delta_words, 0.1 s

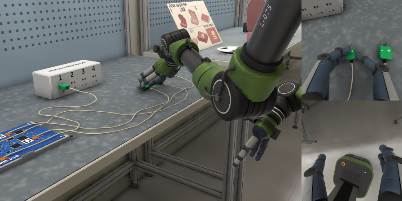R 291 508 855, -39 92 2, 64 26 72, 126, tips 0 -75 146, 12 74 147, -12 74 147. L -24 310 1046, -63 67 39, 67 21 71, 14, tips 0 16 145, 12 -10 145, -12 -20 146. Camera 1190, -1 33 94, 100 3 0

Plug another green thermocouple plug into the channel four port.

R right 0 L up 3 close 14t500496499i500500500m500507498
